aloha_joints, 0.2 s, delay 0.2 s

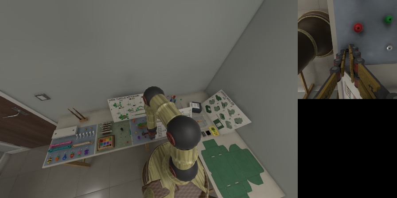R joints -6 23 69 94 1 -6 102, 340 34 19, 0 0 -100, 99 -12 0, 7. Torso joints 426. Base. Camera 48 168 1110, 58 -21 -79, -33 -94 0
[-0.109, 0.407, 1.200, 1.643, 0.020, -0.111, 1.777, 0.05, 0.426, 0.000, 0.000, 0.000]

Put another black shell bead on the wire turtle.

[-0.109, 0.370, 1.189, 1.676, 0.023, -0.096, 1.774, 0.04, 0.426, 0.000, 0.000, 0.000]
